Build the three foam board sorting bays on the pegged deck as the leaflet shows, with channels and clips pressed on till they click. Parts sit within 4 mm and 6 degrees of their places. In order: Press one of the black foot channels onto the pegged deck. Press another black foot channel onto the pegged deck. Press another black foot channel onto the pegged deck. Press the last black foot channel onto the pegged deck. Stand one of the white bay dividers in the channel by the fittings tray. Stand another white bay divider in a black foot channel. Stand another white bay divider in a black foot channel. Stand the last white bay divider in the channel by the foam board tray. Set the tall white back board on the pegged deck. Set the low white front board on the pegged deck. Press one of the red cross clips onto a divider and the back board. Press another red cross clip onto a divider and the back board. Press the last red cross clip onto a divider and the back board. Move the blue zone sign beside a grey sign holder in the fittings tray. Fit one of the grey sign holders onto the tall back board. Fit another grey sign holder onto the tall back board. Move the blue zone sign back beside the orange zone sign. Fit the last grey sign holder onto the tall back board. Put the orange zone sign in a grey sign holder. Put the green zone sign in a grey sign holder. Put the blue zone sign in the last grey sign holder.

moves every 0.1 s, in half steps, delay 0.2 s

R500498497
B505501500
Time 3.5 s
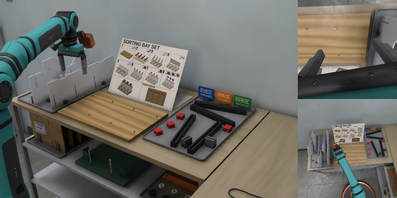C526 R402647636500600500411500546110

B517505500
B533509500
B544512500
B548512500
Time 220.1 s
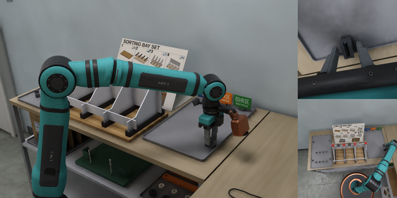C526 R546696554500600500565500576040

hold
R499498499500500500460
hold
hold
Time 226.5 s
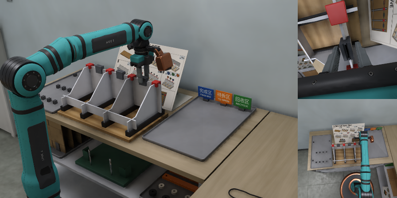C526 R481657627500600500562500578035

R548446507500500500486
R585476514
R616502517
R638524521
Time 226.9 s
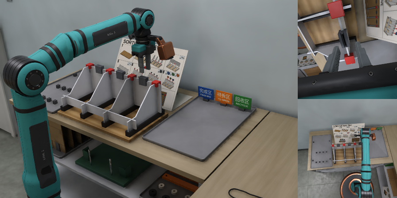C526 R484645627500600500562500578024

R645538522
R647546521
R647548521
R647546521
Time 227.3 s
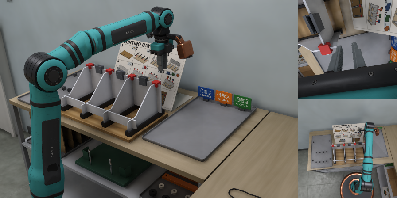C526 R506648631500600500562500578021

R647544521
R645546522
R645550522500498497500
R641560521
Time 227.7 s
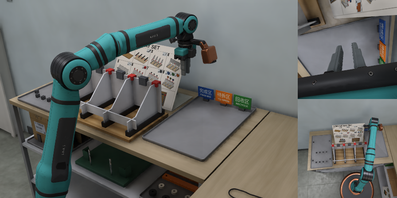C526 R532656635499600500562500578021

R635568521
R623572519
R610572517
R583558512500500500500
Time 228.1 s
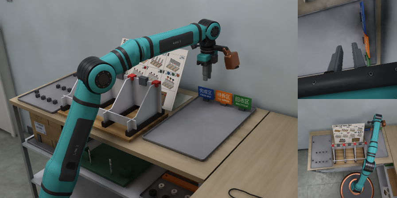C526 R557666638500600500562500579021

R556540507
R528520504
R510506502
hold
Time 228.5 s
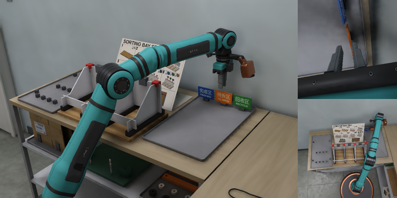C526 R573678641499600500562501579021

hold
R499510499
R499528499
R500550500
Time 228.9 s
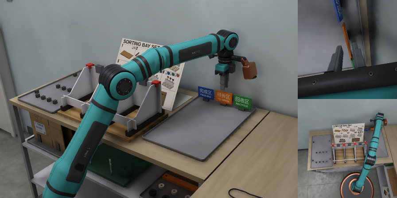C526 R575679641500600500562500579021

R499562501
R497556500
R497538500
R499516499
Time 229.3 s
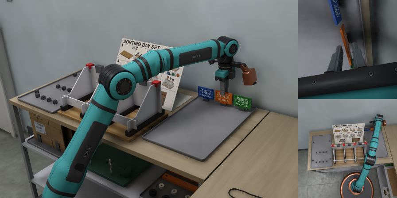C526 R575688641500600500562500579021

hold
hold
R497496500501500499479
hold
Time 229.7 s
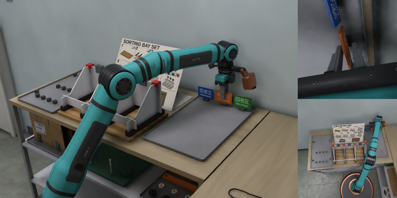C526 R575692641500600500562500579021

hold
hold
R499496499
R497482500
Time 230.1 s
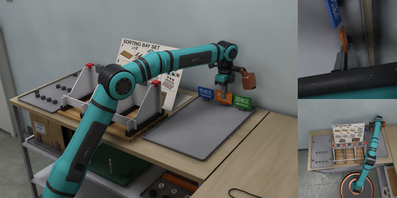C526 R575691641500600500562500579003

R497462500
R497432500
R497412500
R497414497
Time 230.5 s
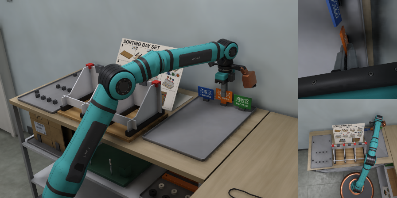C526 R575688641500600500562500579003

R497432497
R499460499
R497480500
hold
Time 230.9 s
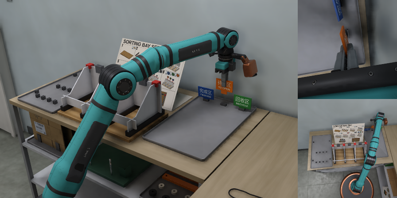C526 R575675641500600500562499579003

hold
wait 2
R490488498
R476478498
R445460497
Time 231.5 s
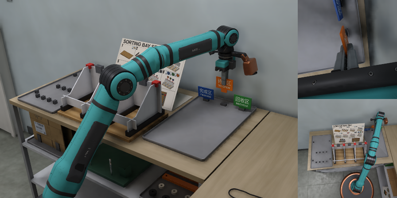C526 R575674641500600500562500579003

R414444496
R383432498
R361424499
R350426505
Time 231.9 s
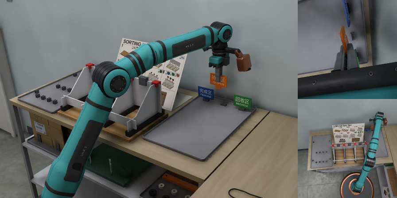C526 R565668641500600500562499579003

R347432507499500501500
R344442513
R341450518
R338458524
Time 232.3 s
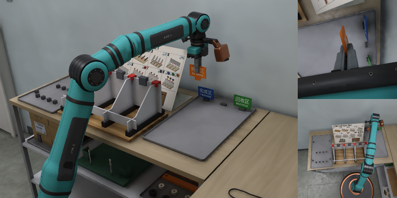C526 R540656642501600500562499579003

R338462530
R338466535
R338466538
R338468541
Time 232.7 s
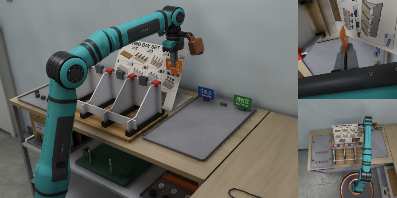C526 R513649647501600500562500579003

R339468542501502501500
R342468545
R342468545
R340468547
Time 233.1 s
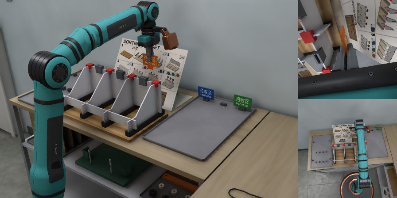C526 R486644654501600500562500578003

R340468547
R342470545
R345474543
R349490538
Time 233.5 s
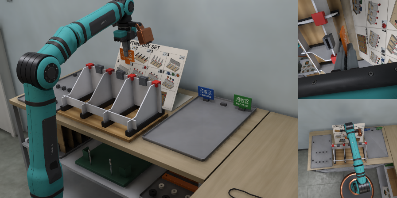C526 R459639662501600500563499578003

R360504533
R389512525
R422512516
R457508510
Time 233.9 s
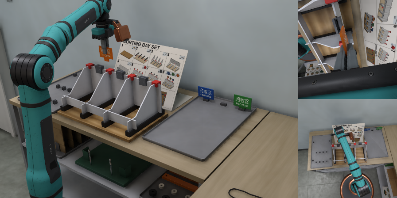C526 R434638669501600500563499578003

hold
hold
hold
R500498497
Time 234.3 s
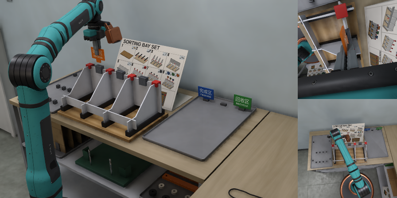C526 R426639671500600500563500578003

hold
hold
hold
R502498496
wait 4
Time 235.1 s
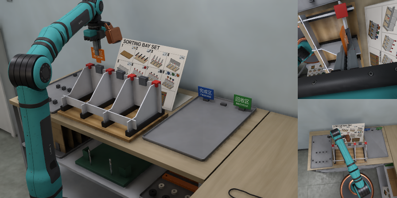C526 R426639670500600500562500578003

R500508497
R502520496
R502528496
R500530497
R500528497
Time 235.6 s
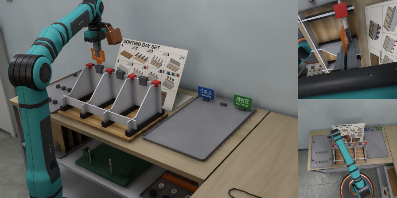C526 R427642670500600500562500578003

R500526497
R500518497
hold
hold
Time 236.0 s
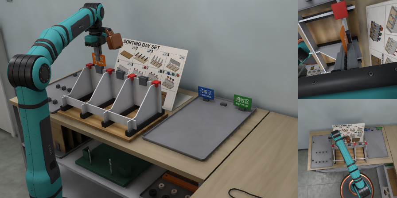C526 R427647670500600500562500578003

hold
R499500499500500500514
hold
hold
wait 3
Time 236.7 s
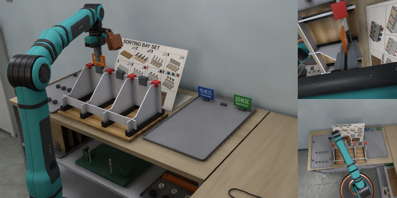C526 R427647670500600500562500578011

R500494497
R500480497
R500462497
R501434499
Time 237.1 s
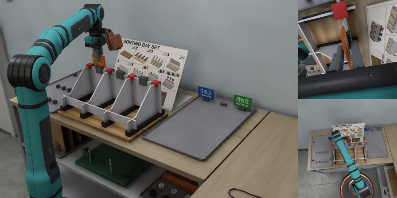C526 R427647670500600500562500578017

R506414497
R523418492
R549438484500500500505
R587472475
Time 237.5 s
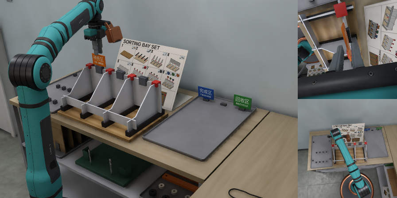C526 R427636670500600500562500578017

R618502468
R641526463500500500497
R651540459
R654548459
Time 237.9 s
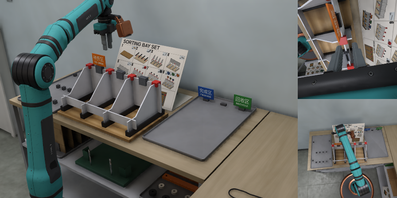C526 R442632666500600500562500578022

R654550456499500499500
R655548457
R655546457
R657542456
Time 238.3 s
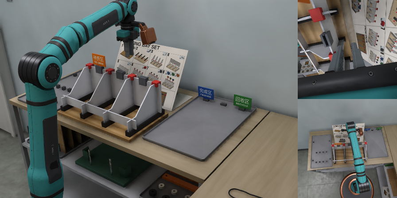C526 R468640659499600500562500578019

R658540457
R658538457
R658538457
R658538457
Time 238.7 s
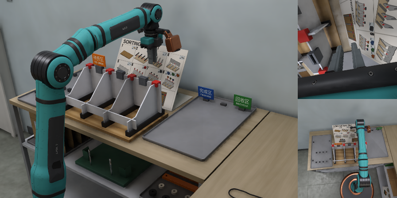C526 R495648652499600500562501578019

R655536457
R655538457
R655538457
R657538459500498497500
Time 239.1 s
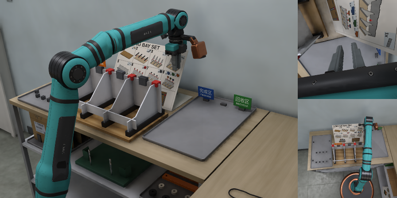C526 R522654645499600500562501578019

R657540459
R655544460
R654548459
R651554459
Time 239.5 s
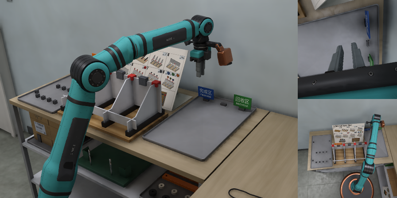C526 R550661638500600500562500579019

R648556461
R641558463
R630554465
R603542472
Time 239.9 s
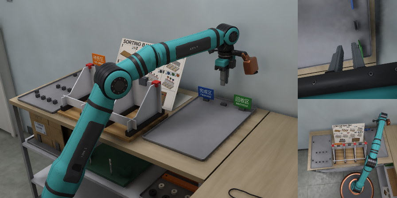C526 R576671631500600500561500579019

R570528481
R536514488
hold
hold
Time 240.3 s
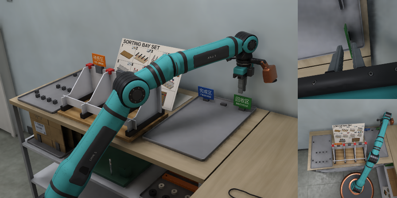C526 R593678627500600500562500579019

hold
hold
hold
R496496501
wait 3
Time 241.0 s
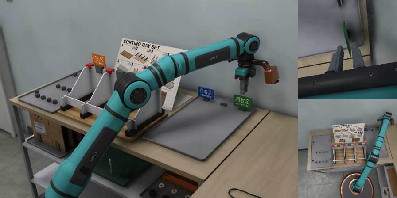C526 R594679626500600500562500579019

R497496500
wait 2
R497510500
R497528500
R497550500
R494564500
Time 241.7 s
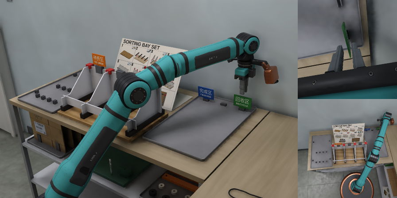C526 R594680626500600500562500579019

R496556498
R496538498
R497518500
hold
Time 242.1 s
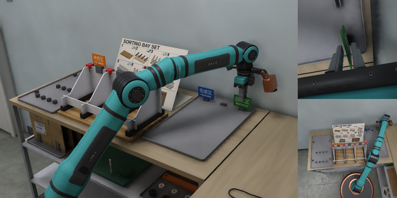C526 R594690627500600500562500579019

hold
hold
R499496499500500500481
hold
hold
